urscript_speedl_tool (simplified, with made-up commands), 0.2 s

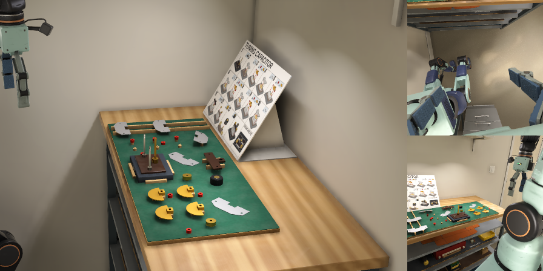R -432 554 1543, 0 100 0, 46 0 -89, 138. Base. Camera 851, 1 38 92, 100 -3 0

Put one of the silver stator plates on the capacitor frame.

speedl(in_tool([0.000, 0.000, 0.000, 0.00, 0.00, 0.00]), a=5)
rq_move(0)
set_base([0.114, -0.097, 0.00])
